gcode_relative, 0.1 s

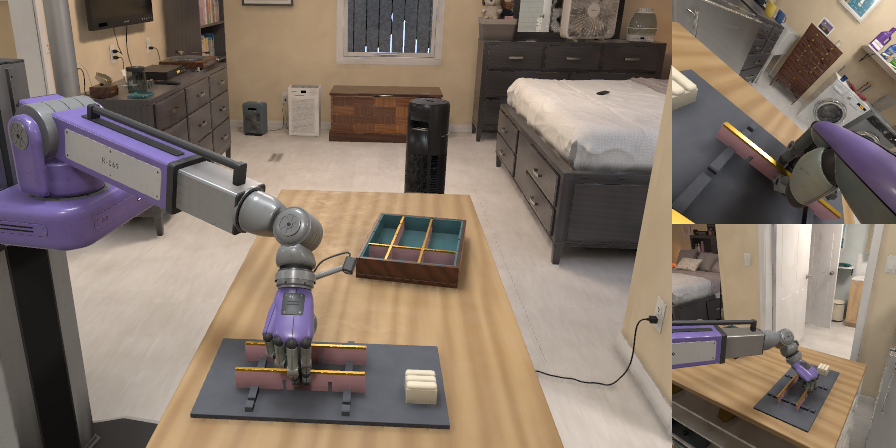R 641 -289 38, 0 0 -100, 17 -98 0, 0, tips 15 40 121, 23 55 121, 5 55 123, -8 29 72, -17 30 63. Base. Camera 894 -1112 618, -22 91 -35, 97 24 0

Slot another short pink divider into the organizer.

G91 G1 X1.0 Y2.9 Z12.2 A0.0 B0.0 C0.5 S0.0
M100 (thumb) -0.9 -1.0 2.0
M100 (index) 0.1 1.1 1.1
M100 (ring) 0.0 -0.3 -1.2
M100 (little) 0.0 0.5 -1.3
